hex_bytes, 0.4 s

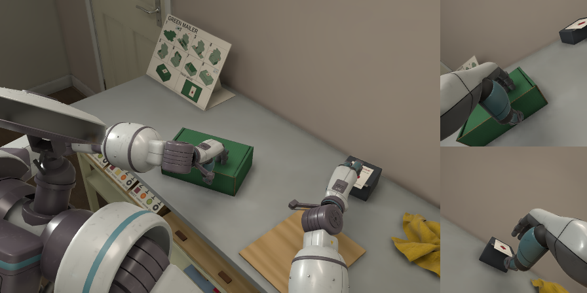R 412 934 975, 43 66 62, 39 -75 53, 62, tips 22 17 153, 30 99 155, 5 100 154. L 4 966 1061, 14 95 26, -47 30 -83, 65, tips 21 -15 153, 30 -100 155, 6 -102 155. Base. Camera 1059, 1 63 77, 100 -2 0

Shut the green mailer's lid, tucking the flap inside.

7EF77E8737538057FC7A38008008008008008008008008008008008008008008009318008008008008008007FE8097F4800800800
